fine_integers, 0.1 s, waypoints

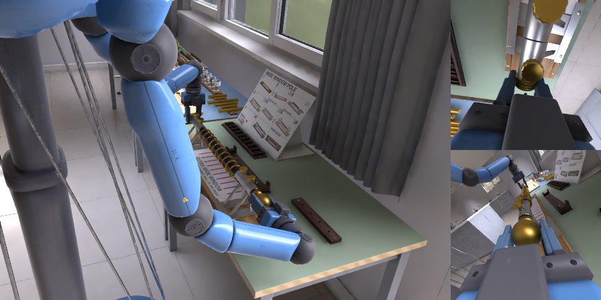R 455 -78 112, 10 99 0, 92 -10 -37, 51. L 519 570 109, 0 0 -100, -100 10 0, 38. Base. Camera -113 -860 781, 43 77 -46, 88 -47 4
45535,-7751,11219,-14243,-8588,-10033,5126,51907,56968,10932,21056,-23234,8,3754,0,0,0

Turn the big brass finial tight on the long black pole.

45546,-7678,11193,-15423,-3935,-5449,4721,51909,56932,10969,21178,-23267,27,2836,-4,30,8
